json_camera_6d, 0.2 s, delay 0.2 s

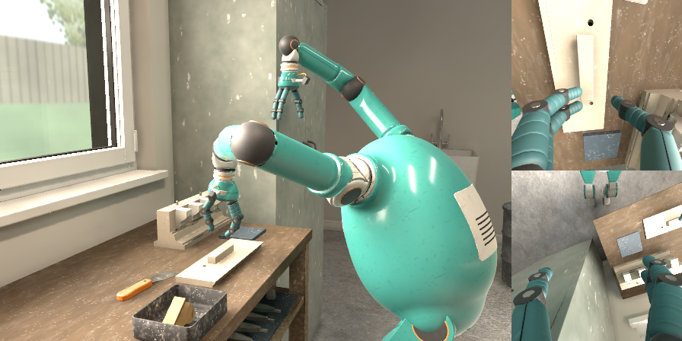R 117 -194 1605, 0 99 15, -63 12 -77, 126, tips 0 -75 146, 12 74 147, -12 74 147. L -100 165 1307, -9 96 26, -91 -18 37, 41, tips 0 30 145, 12 -29 147, -12 -28 146. Base. Camera 448, 0 -99 -15
{"right": {"position": [0.117, -0.194, 1.605], "rotation": [0.778, 0.090, -0.622, -0.628, 0.118, -0.769], "gripper": 0.126, "thumb": [0.000, -0.075, 0.146], "index": [0.012, 0.074, 0.147], "middle": [-0.012, 0.074, 0.147]}, "left": {"position": [-0.100, 0.165, 1.307], "rotation": [-0.399, 0.203, -0.894, -0.913, -0.180, 0.366], "gripper": 0.041, "thumb": [0.000, 0.030, 0.145], "index": [0.012, -0.029, 0.147], "middle": [-0.012, -0.028, 0.146]}, "base": [0.000, 0.000, 0.000]}

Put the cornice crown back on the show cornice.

{"right": {"position": [0.116, -0.194, 1.605], "rotation": [0.778, 0.090, -0.622, -0.629, 0.119, -0.769], "gripper": 0.126, "thumb": [0.000, -0.075, 0.146], "index": [0.012, 0.074, 0.147], "middle": [-0.012, 0.074, 0.147]}, "left": {"position": [-0.095, 0.180, 1.278], "rotation": [-0.354, 0.141, -0.925, -0.935, -0.041, 0.352], "gripper": 0.041, "thumb": [0.000, 0.030, 0.145], "index": [0.012, -0.029, 0.147], "middle": [-0.012, -0.028, 0.146]}, "base": [0.000, 0.000, 0.000]}
